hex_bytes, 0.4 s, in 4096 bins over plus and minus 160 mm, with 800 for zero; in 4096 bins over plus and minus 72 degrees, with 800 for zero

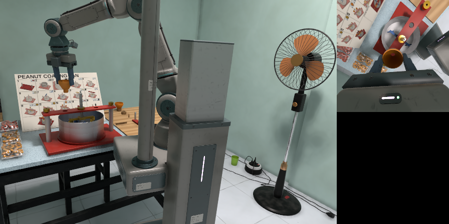R -435 209 1038, 4 99 14, 97 0 -26, 54. Base. Camera 489, 2 29 96, 100 -7 0

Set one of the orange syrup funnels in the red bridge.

7477EC9B7800800800990800800800
